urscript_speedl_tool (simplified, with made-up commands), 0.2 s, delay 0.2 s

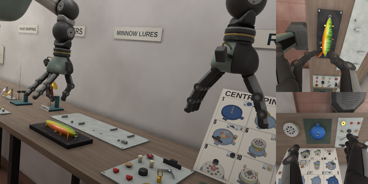R 200 85 498, 0 100 0, -82 0 57, 126, tips 0 -75 145, 23 74 147, 0 74 147, -23 74 147. L -273 168 854, 0 100 0, 63 0 78, 27, tips 0 23 145, 23 -103 129, 0 -22 147, -23 -100 131. Base. Camera 324, 2 13 99, 99 -13 0

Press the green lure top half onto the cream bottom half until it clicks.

halt
